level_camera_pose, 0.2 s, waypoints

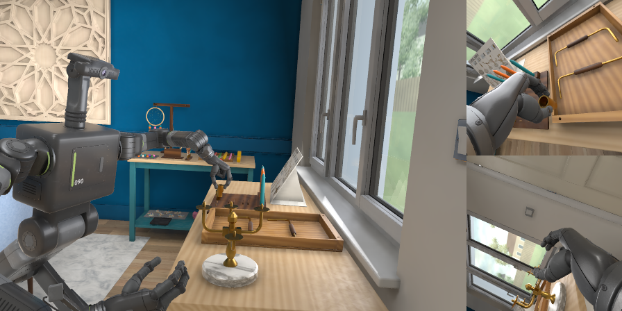R -119 330 663, 44 -41 80, 86 -5 -50, 50, tips 15 14 125, 24 79 125, 6 79 125, -10 40 66, -21 39 59. L -40 340 1441, 0 100 1, -96 0 -30, 22, tips 15 -28 124, 23 -64 125, 6 -67 125, -10 -43 56, -22 -42 51. Base. Camera 499, 1 14 99, 100 -5 0
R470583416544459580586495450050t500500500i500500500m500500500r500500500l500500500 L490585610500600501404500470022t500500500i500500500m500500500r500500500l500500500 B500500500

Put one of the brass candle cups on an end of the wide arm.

R470583416544458580586495450050r500501500 L491580596500600500402500481008t500487497i499504499m500509497
